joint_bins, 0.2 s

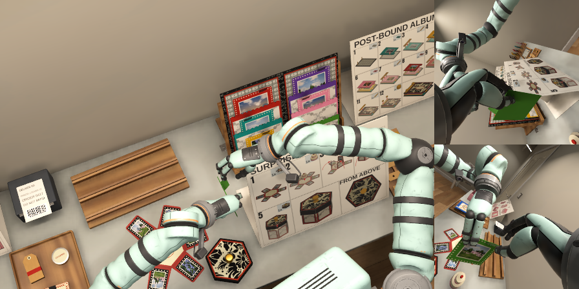R joints 102 57 -62 101 127 -57 14, 485 18 370, 2 31 -95, 32 90 30, 22, tips 12 22 105, 20 56 106, 5 57 105. L joints 72 58 -33 125 107 -70 7, 438 39 314, 35 -27 -90, -1 96 -29, 0, tips 12 -34 104, 20 -43 106, 5 -43 106. Torso joints 211. Base. Camera 11 247 1676, 39 -16 -91, -38 -93 0

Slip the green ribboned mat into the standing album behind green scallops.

123 126 125 133 117 137 131 42 128 131 127 128 126 127 127 126 128 128 128 128 128 128 128 128 1 128 128 128 128 128 128 128 128 128 128 128 128 128
